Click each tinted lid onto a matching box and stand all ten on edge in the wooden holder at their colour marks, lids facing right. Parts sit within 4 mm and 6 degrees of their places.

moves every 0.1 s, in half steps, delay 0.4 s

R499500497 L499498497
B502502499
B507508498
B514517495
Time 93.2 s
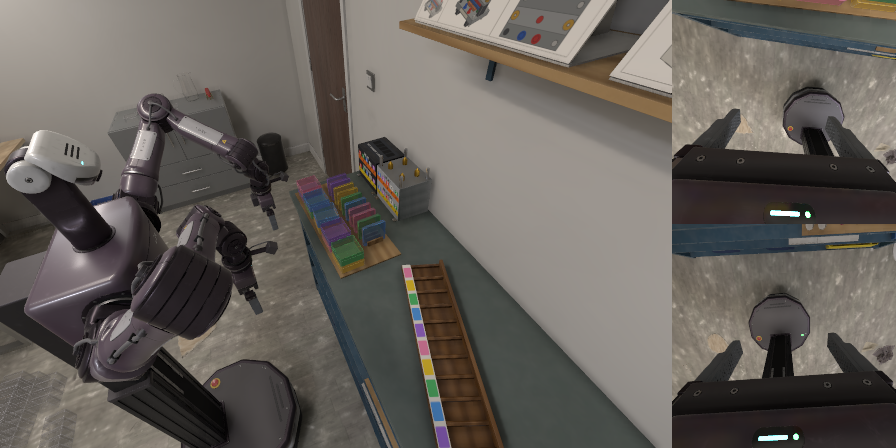C543 R427679369500600500539500408110e446580302 L421693461500600500539500408110e355591476

B521526493
B528533491
B533538489
B537543487
R497498497 B540547486
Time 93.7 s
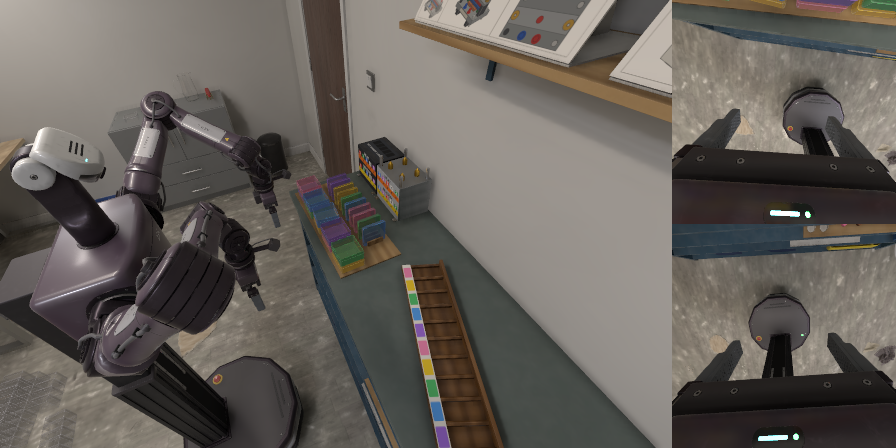C543 R430679375500600501538501407110e448580309 L425692467500600500538501408110e360591484

B542549486
B542549486
B542548485
B541547486
B538544487
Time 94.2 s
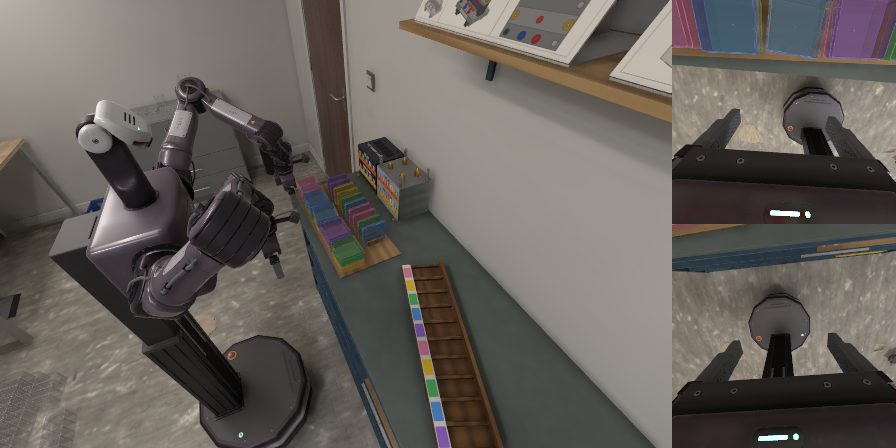C543 R442679406500600500533500406110e455580334 L443693498500600500533500406110e376591514

B533539489
B528533490
B522526492
B516519494
B509511497
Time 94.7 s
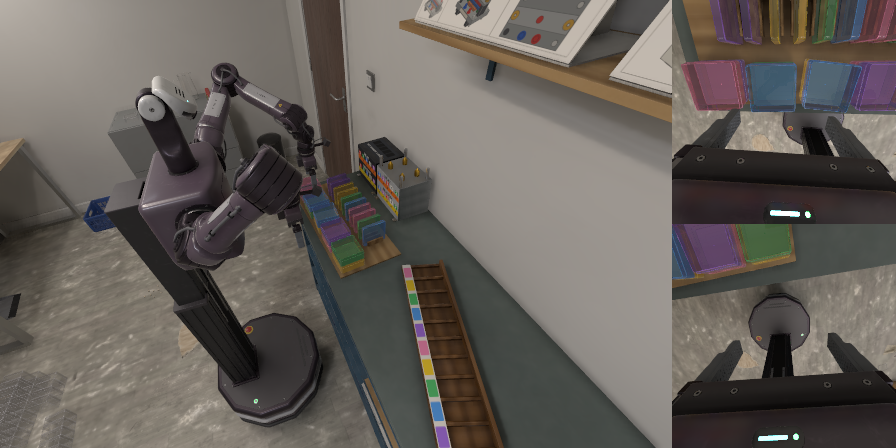C543 R454679430500600500529500404110e465580360 L459693522499600500529500404110e394591544

hold
hold
B500500500
R498494499e502494507 L498492499e507494498
R501482503e502482505 L501482503e507482498
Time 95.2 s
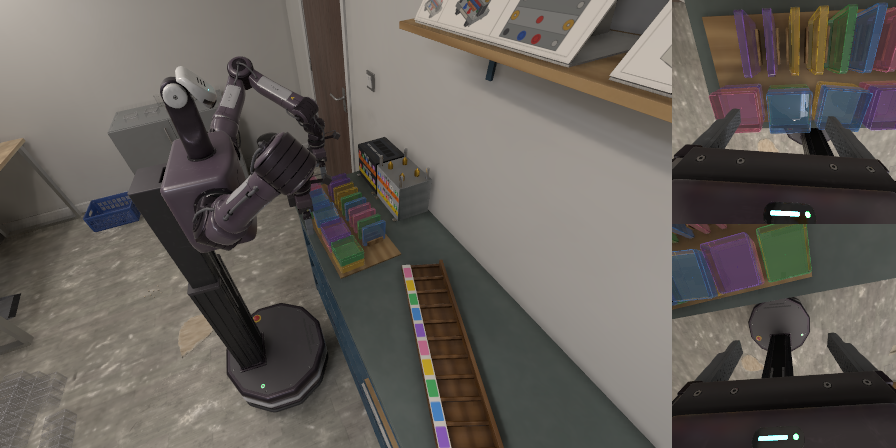C543 R459679439500600500527500404110e468580369 L465693531500600500527500404110e401591554

R501466503e501468503 L501468503e506468500
R498454499e500460500 L498454499e503458499
R495444496e497456497 L497444497e499454497
R496450494e499458497 L496448494e503456497
R498458495e502460501 L498454495e505458498
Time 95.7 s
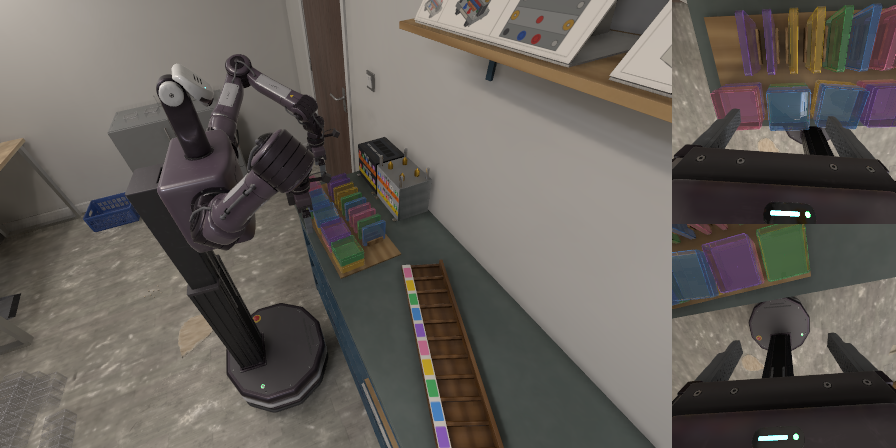C543 R459675439500600500527500404110e468576370 L465688531499600500527500404110e401587554

R499462497e503462503 L499462497e507460498
R500462500e503462503 L500462500e507460498
R499460497e501460503 L500460500e505460498
R497460497e501460503 L498458499e505460498
R497464497e503462503 L497462497e507462498
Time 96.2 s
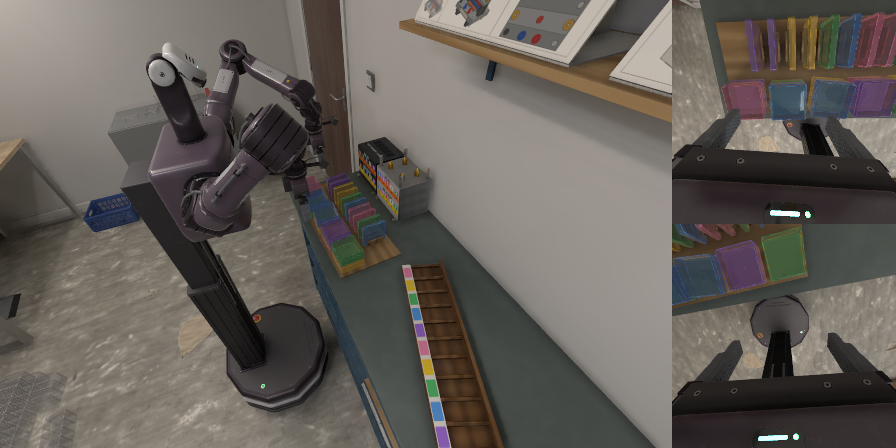C543 R459661439500600500527500404110e467564369 L465674531500600500527500404110e401575554

R497476497e508470507 L497474497e511468500
Re506484506
hold
hold
R499496497
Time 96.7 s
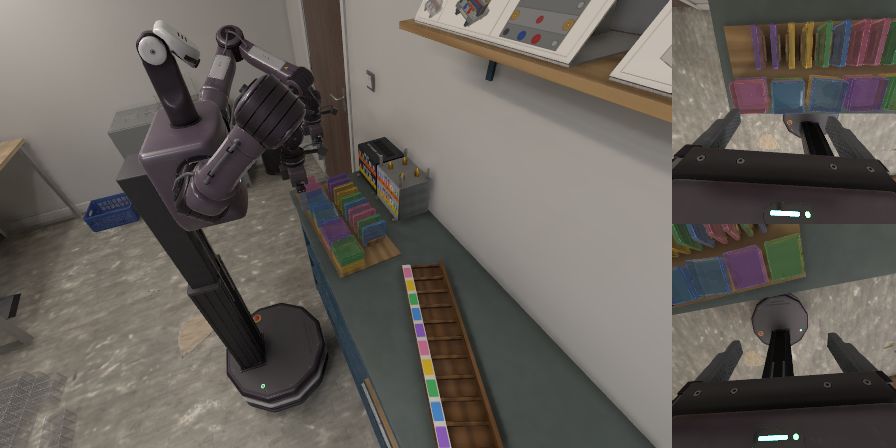C543 R459652439500600500527500404110e468553370 L465666531500600500527500404110e401565555

hold
R497498497499502502500 L494496498
R499502497500508506500 L490500505497504497500
R501508498501516515500 L483504513494508494500
R500514500502528524500 L473508522491512488500
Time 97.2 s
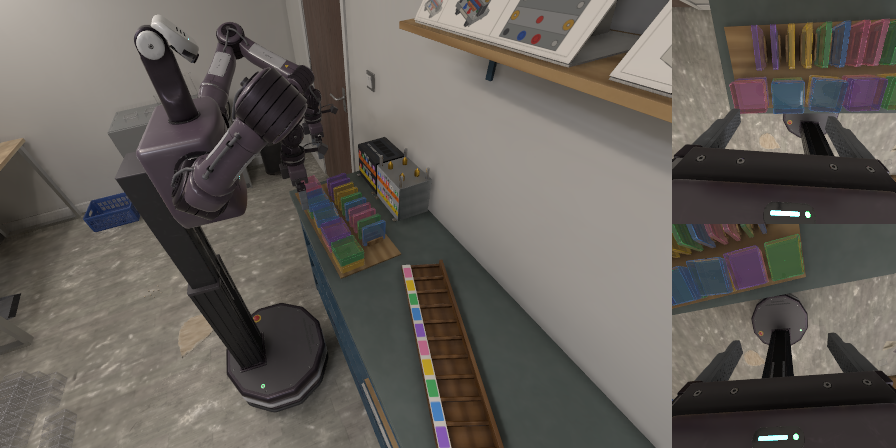C543 R459652439500600500527500404110e468553370 L465666531500600500527500404110e401564555

R500518500499536532500 L468510529489516483500
R499520502500540536500 L469516533488520479500
R497520503502540537500 L473522535490522475500
R497518503502536535500 L486528527494522476500
R497514503502532530500 L500530517499522480500e455612512
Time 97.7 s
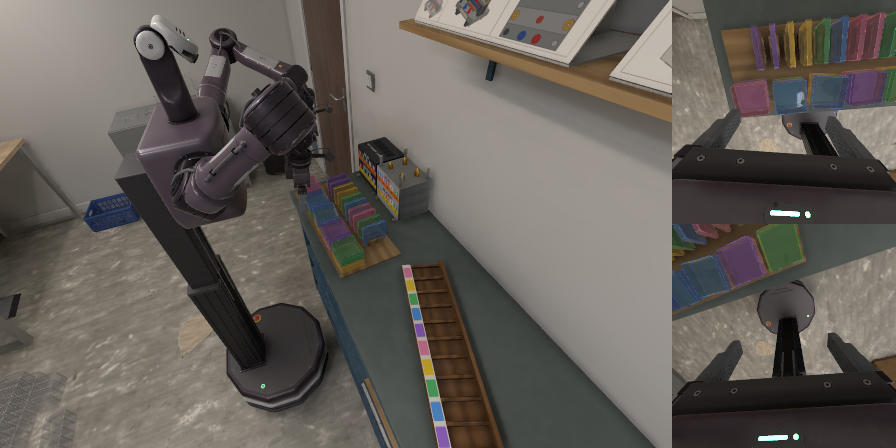C543 R459655439482598502507503400110e473559367 L460668536508599493518491402110e387572561

R499514502501530528500 L508532513502524484500e474618501
R499516504501534532500 L516544510502528488500e501520504
R497516508502540537500 L523554508505532491500e540406501
R499516508503542539500 L529556497509538499500e592362497
R502518507503542539500 L534550489511538504500e621392488
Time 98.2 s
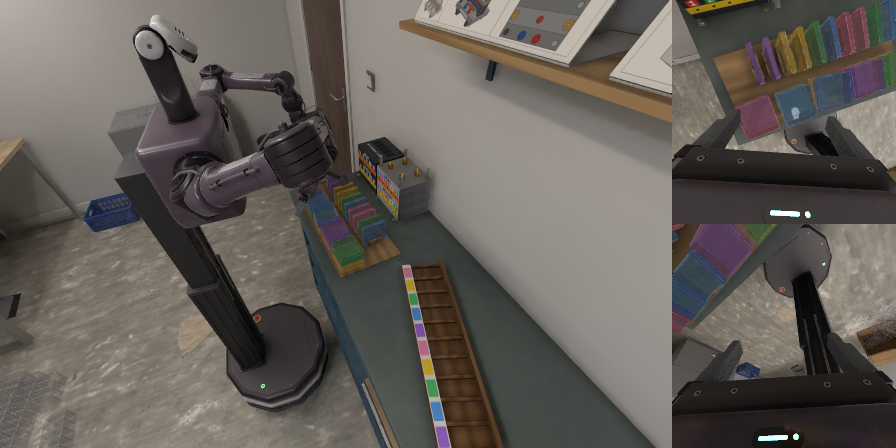C543 R459660441454588514472500404110e478573359 L459676544525595483493484401110e369605566

R504518508501542539500 L535548480512538508500
R503516510500544540500 L532546482512538513500
R506516508502544543500 L529540485515538516500
R506518506502544543500 L526534486519538517500
R509518505500544542500 L522528491521538518500e610498452
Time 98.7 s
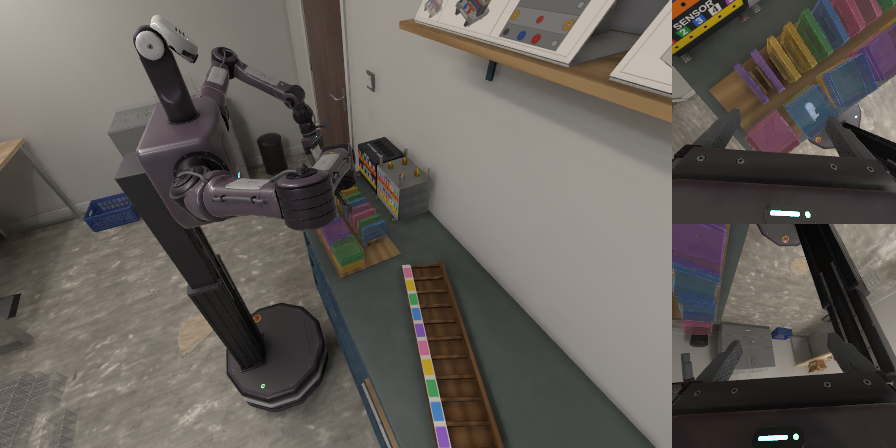C543 R460665444435567537439484422110e479590349 L467691544518597483461491408110e391581564

R512518502499544544500 L521524495523536519500
R516520502499544544500 L523520502526534518500e592512444
R517522500498544542500 L520512505524530515500e568524458
R513516498499532532500 L509504505516518510500e536524481
hold
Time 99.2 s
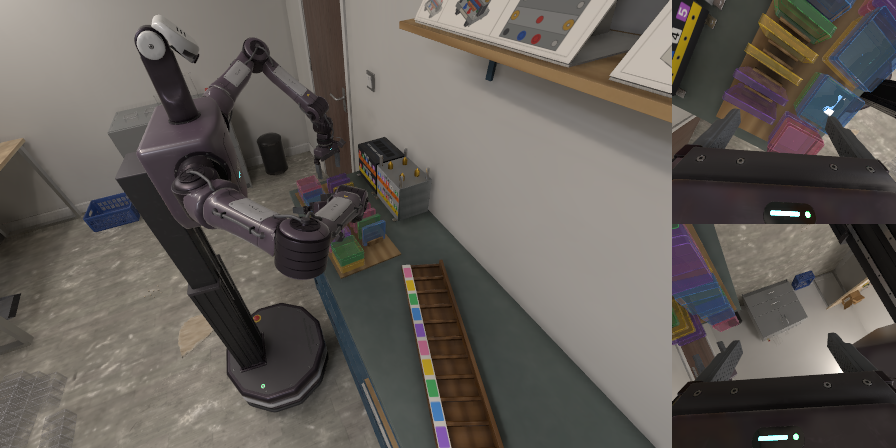C543 R463671446436536568425451455110e473606337 L475701541495600501429497430110e423578552

R497500503499502502500
hold
hold
hold
hold
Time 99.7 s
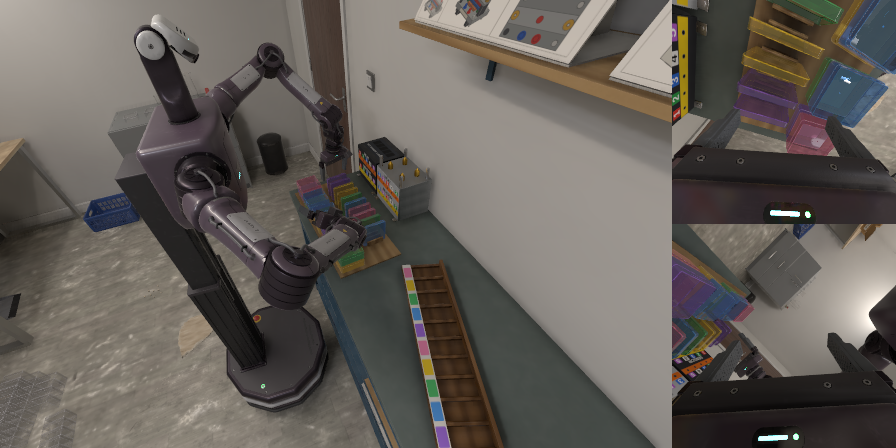C543 R466674446444525579429437469110e467613332 L478702542490599511422499438110e431581547

R497498497 L497496497
hold
hold
R496498501
hold
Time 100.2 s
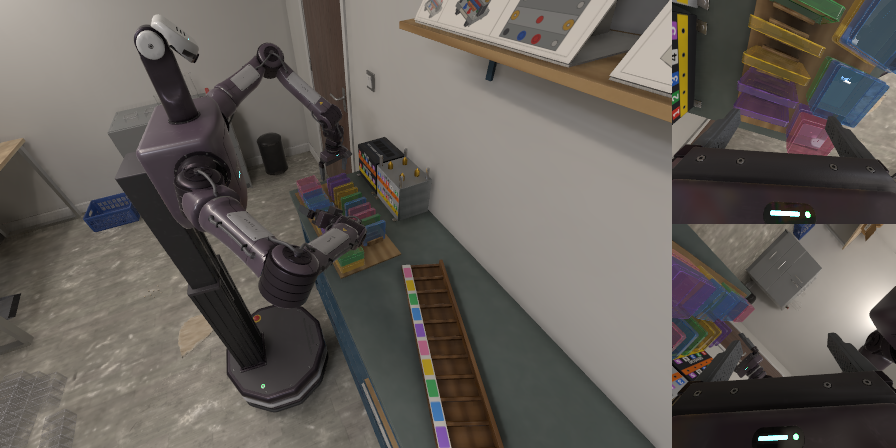C543 R466674446444525579428437469110e467613332 L478702542490599511422499438110e431581547

hold
L497496503
L493492513501498498500
L491486526501496496500
L488478538502494494500
L483474547503492492500
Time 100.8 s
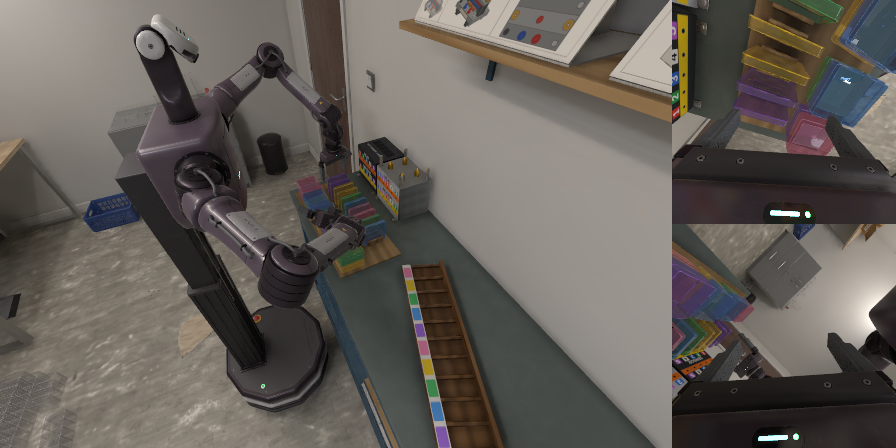C543 R466674446444525579428437469110e467613332 L478702542490599511422499438110e431581547

L479470554501490490500
L473468558501490490500
L467468558500490489500
L462470552498488489500
L460474547497488486500
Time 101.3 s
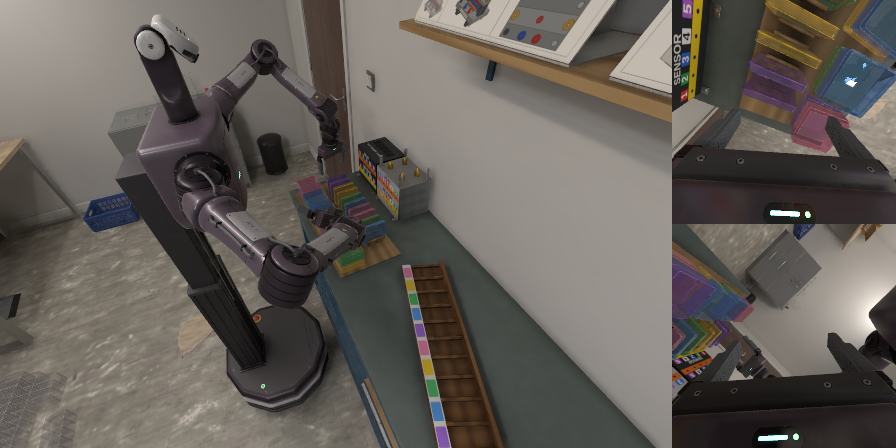C543 R466674446444525579429437469110e467613332 L475697551494599512425504434110e421577553

L459478538497488486500
L460484528497490486500
L465488515495492485500
L470494502493494485500e415548518
L477500487493498485500e418562515
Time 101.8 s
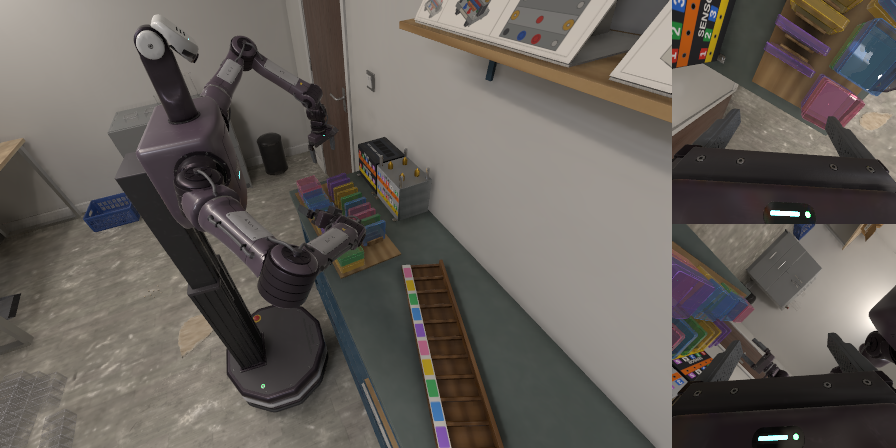C543 R466674446444525579428437469110e467613332 L466690566505599509434510426110e398577562

L486504474493502485500e433572510
L497504461493504485500
L509504446493508485500
L520502433492512482500e470582496
L527498425492514482500e482594491
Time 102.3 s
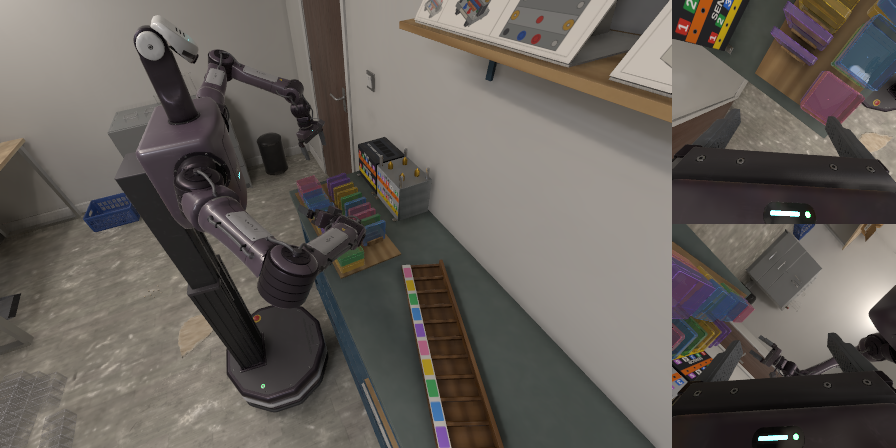C543 R465674446444526579428437469110e467613332 L458688568519598504440515422110e374592566

L535490419492518482500e498590489
L543482416494520481500e511582487
L544480414496520482500e516580485
L544474418496520482500e525574483
L543470422496520482500e529566483
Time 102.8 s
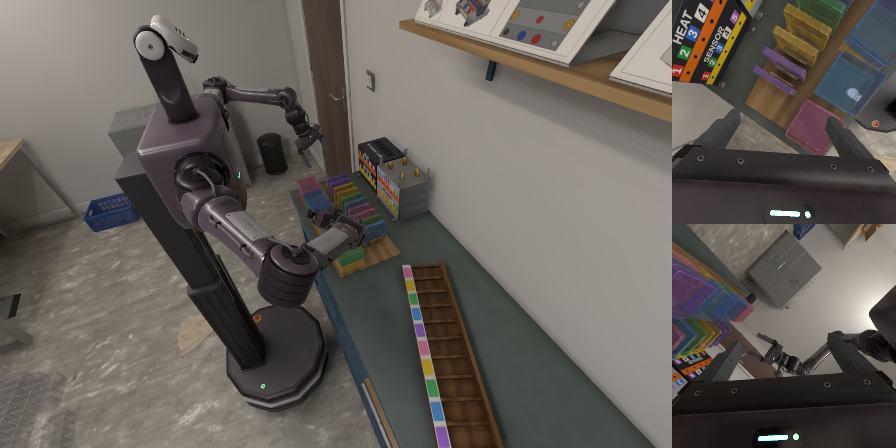C543 R466674446444526579428437469110e467613332 L465689549536593492433519428110e367616565

L538470429498518482500e532556482
L532470439499516485500e531546484
L524472449500514487500e531536485
L519476460501512490500e526528488
L513482471501508492500e520518492
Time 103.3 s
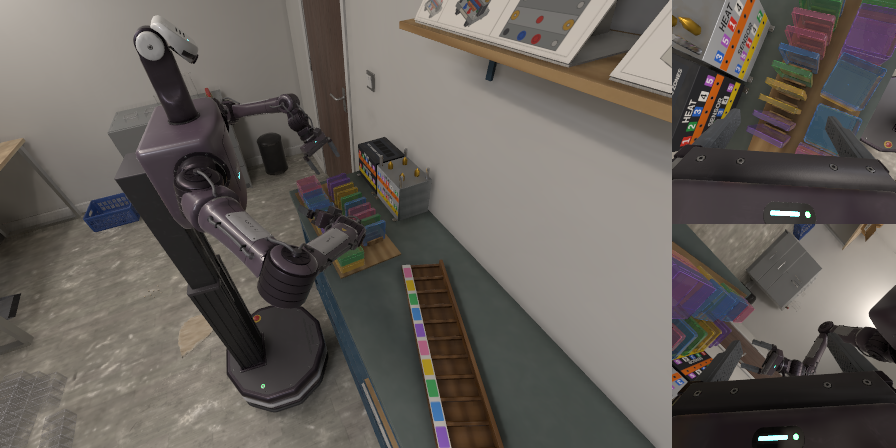C543 R466674446444525579428437469110e467613332 L477683528548586481426529440110e373634560

L505490485499504496500e513512494
Le508506496
L498498499
hold
hold
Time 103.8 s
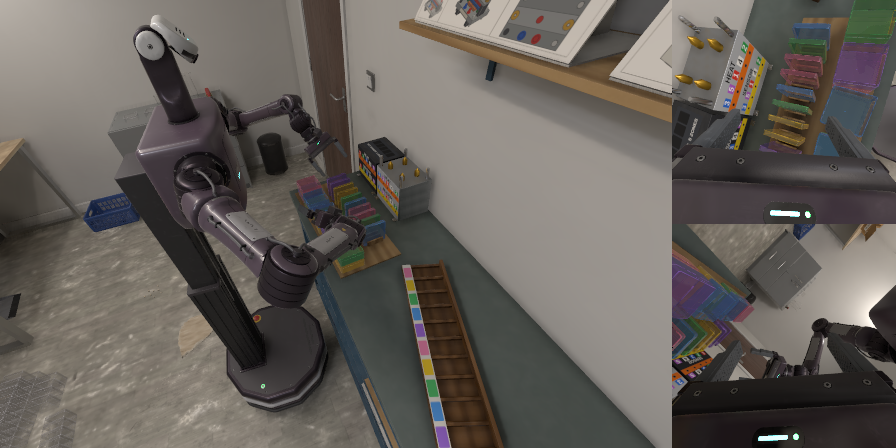C543 R466674446444525579429437469110e467613332 L483677517554581476423536448110e379640558

hold
hold
hold
L496500499
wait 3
R507502505502508507500 L502508494499500504500
R516506510501514515500 L506518489497502509500e530502500
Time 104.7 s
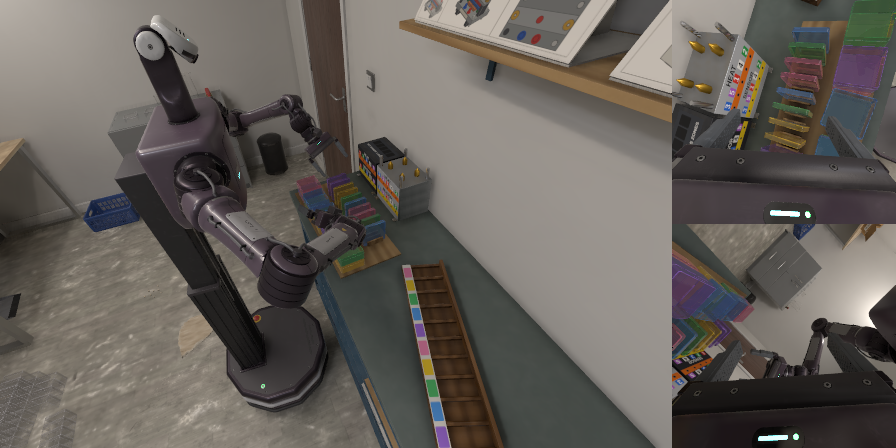C543 R466674446444525579428437469110e467613332 L483677517554581476423536448110e379640557

R522510514500522523500 L513530481495502513500e549498500
R527512518501530532460 L520538473496504518500e565504496
R529514519503536539460 L529544461494506523500e589510487
R527514518502540543460 L534546453494506528500e607504481
R526516516501542545500 L537544445500506530500e619490475
R527518514503544546500 L536542441506508532500e627476467
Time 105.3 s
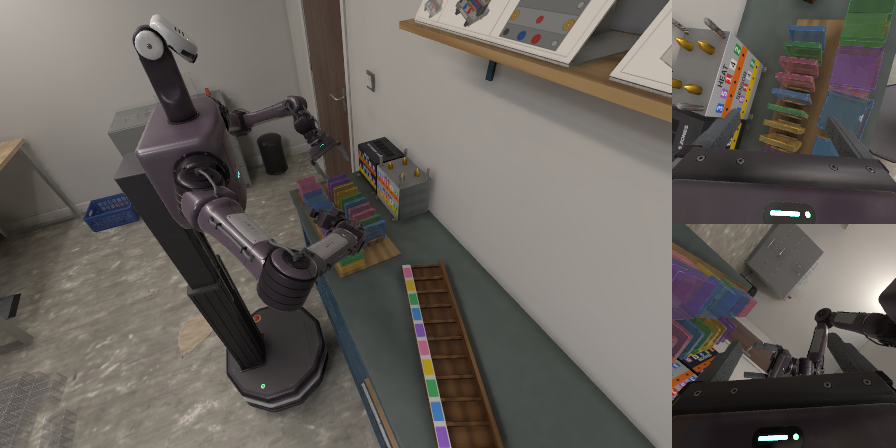C543 R470676449451518586435428478110e466619332 L485682514547584473419528448110e388641557

R525522513503544546460 L533538442512508532500e630462457
R524526511503542544500 L531536448516508531500e631440449
R522528510502538541500 L527532461525508530500e626422439
R518530509500534536500 L519530477534506529500e619414423
R513526507501526526500 L515524495538504524500e601416413
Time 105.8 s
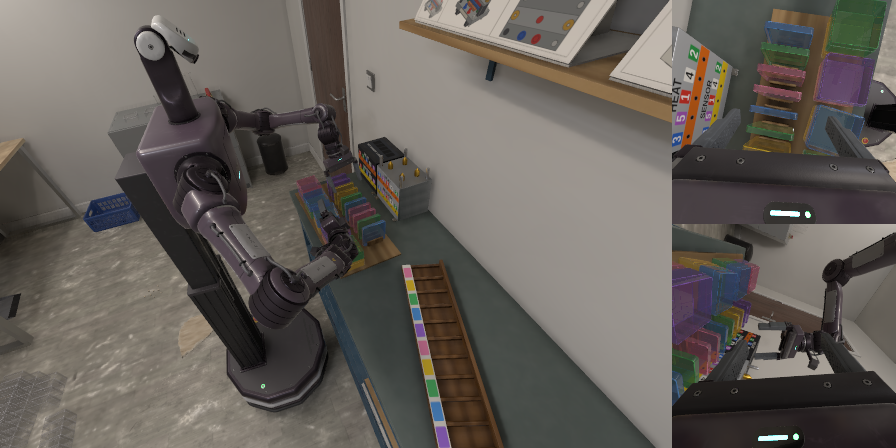C543 R478681454484502599466406496079e458630330 L496695500520593470411504454110e420637549

R508520503500518517500 L512518508542502519500e584428401
R503510503499510508500 L508514513544504514500e568442393
R497502503 L505510515543504511500e553458387
L504506512537504509500e536474392
L502504507530506506500e529486402
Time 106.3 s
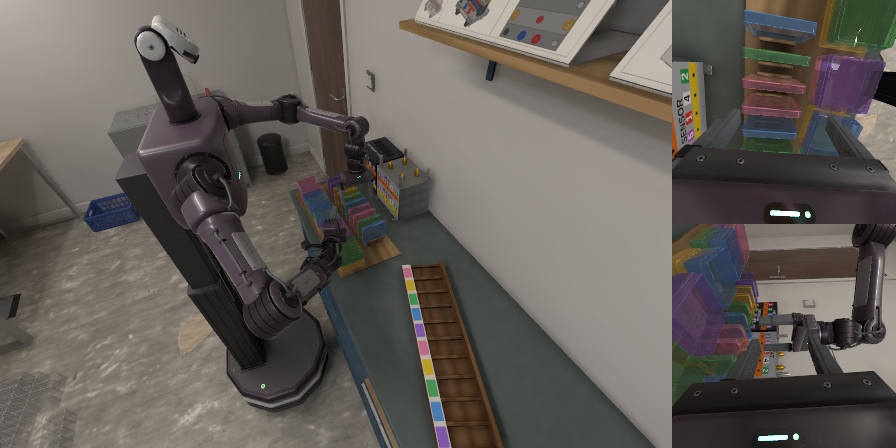C543 R484689456514500599498400500060e454639331 L503703493493600498410492458110e449616528

R497498501 L497502501522506504500
L496500499516504502500e508502443
hold
L496500501502502501500
hold
